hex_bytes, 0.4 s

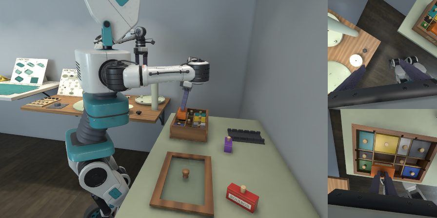R 117 365 1110, -17 98 4, -21 0 -98, 15. L -152 204 1389, 0 100 0, 46 0 -89, 128. Camera 480, 1 32 95, 100 -2 0

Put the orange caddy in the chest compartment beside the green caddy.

8148008A680B7F77FDFFF800800800800800800000
